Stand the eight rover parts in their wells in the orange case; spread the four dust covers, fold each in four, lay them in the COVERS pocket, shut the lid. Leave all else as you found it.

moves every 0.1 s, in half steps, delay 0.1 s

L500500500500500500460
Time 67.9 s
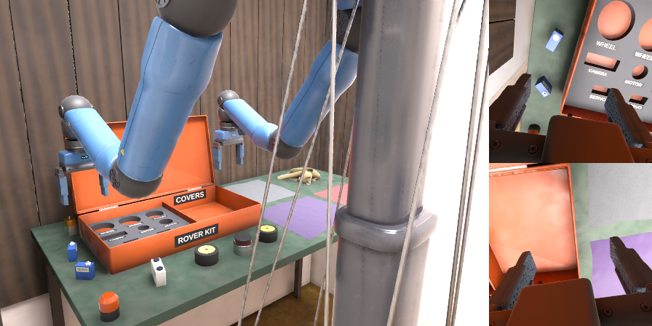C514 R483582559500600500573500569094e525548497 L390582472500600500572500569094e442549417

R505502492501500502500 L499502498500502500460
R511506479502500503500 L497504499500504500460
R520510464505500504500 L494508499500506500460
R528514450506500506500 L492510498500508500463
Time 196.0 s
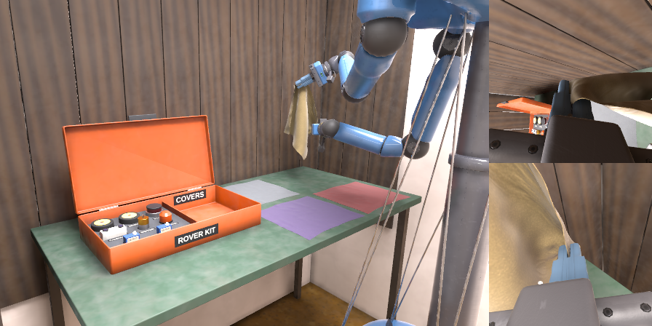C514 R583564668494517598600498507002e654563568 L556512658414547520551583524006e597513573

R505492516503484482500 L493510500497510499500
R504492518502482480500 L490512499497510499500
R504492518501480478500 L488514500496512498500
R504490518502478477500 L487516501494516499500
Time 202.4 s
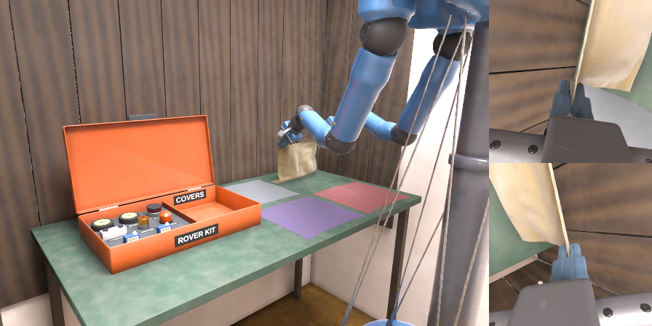C514 R594582693445570545456429555002e655557595 L540582650467570563544571445006e576553537

R535536476 L517538463
R534536475 L517538463
R534536475 L519536462
R534536475 L518536461
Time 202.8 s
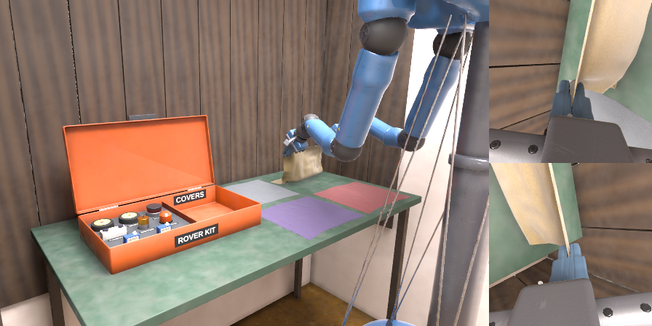C514 R599590686445570545456429555002e659560587 L546590644467570563544571445006e579557529

R534536475 L518538461
R534536475 L517538463
R535536476 L517538463
R534536475 L518538461
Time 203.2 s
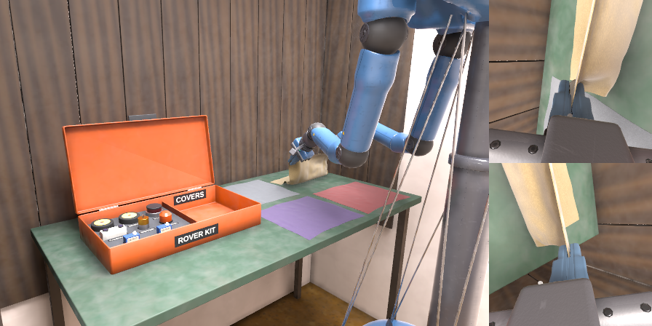C514 R605598679445570545456429555002e663563578 L551598637467570564544571445006e581560521

R534534475 L518538461
R534534475 L521536461
R534536475 L520536460
R534534475 L518538461
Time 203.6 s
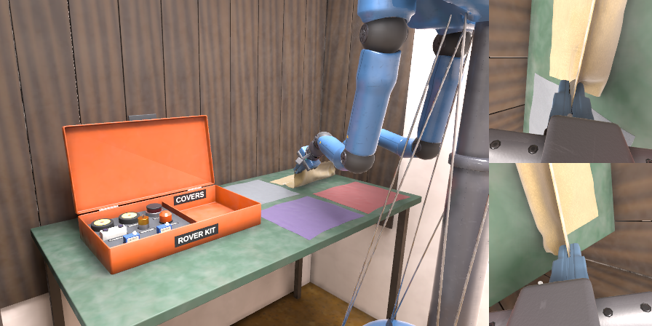C514 R610606672445570545456429555002e666565570 L557606630467570564544571445006e583562514

R534534475 L518538461
R534534475 L518536461
R533532477 L519536462
R531530478 L518534465
